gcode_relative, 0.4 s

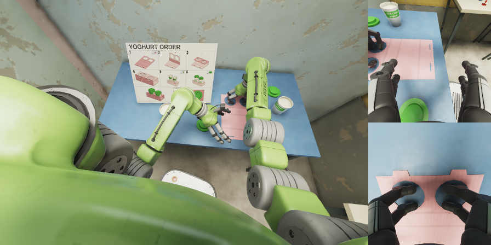R 639 -94 -2, 0 0 -100, 28 -96 0, 47, tips 18 -31 131, 18 31 131, -18 31 131, -18 -31 131. L 410 -53 94, 14 -75 -64, -97 -22 5, 126, tips 18 74 147, 18 -74 147, -18 -74 147, -18 74 147. Base. Camera 91 23 680, 41 16 -90, 37 -93 0

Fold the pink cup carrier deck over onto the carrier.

T1 G91 G1 X0.2 Y-0.1 Z-0.8 A0.0 B0.0 C0.0 S33.6
T1 M100 (thumb) 0.0 8.0 0.0
T1 M100 (index) 0.0 -9.1 0.4
T1 M100 (middle) 0.0 -9.1 0.3
T1 M100 (ring) 0.0 9.0 0.3
